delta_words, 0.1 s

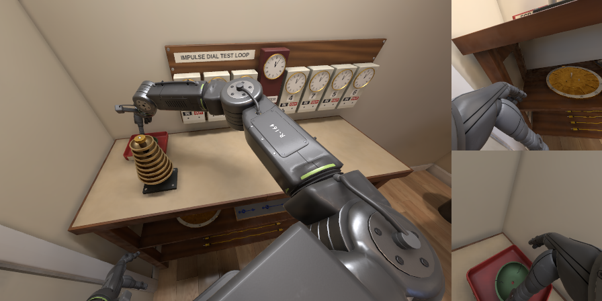R -341 362 488, -28 95 -14, -52 -3 85, 81, tips 14 -18 100, 19 98 100, 4 100 104, -8 32 49, -18 32 45. L -272 606 77, 35 90 25, 60 -1 -80, 81, tips 13 10 103, 18 -89 104, 3 -89 105, -11 -90 102, -24 -88 86. Base. Head -33 44. Camera 1311, 0 70 71, 100 0 0

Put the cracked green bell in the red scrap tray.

R right 10 up 61 near 16 tipaway 0t500500500i500500500m500500500r500500500l500501500 L right 0 tipaway 0 B500500500
